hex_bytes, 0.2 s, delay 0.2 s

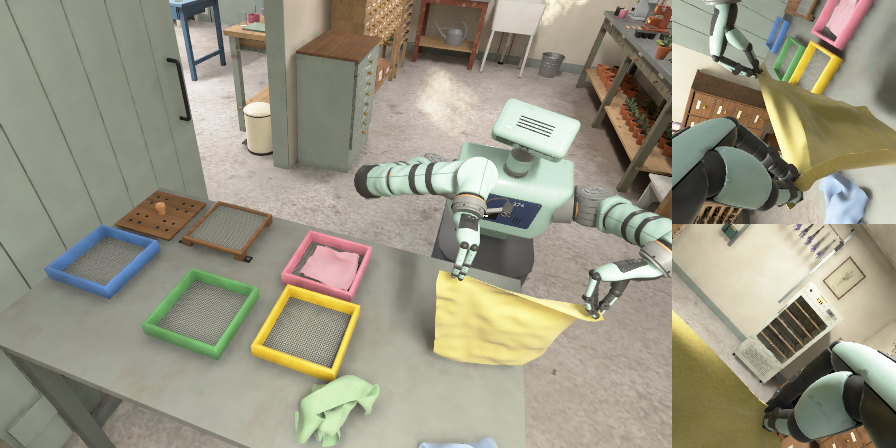R 261 537 521, -13 92 -36, -30 -39 -87, 0, tips 11 33 105, 16 42 105, 4 39 105. L 488 537 442, -11 94 -33, 98 4 -20, 0, tips 11 -37 105, 19 -40 105, 3 -43 106. Base. Camera 858, 3 63 77, 100 -4 0

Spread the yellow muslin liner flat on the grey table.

7FE8E689B7E27FD801FFF8008008008008008008008008007197E88A080178F822FFF800800800800800800800800800800800800
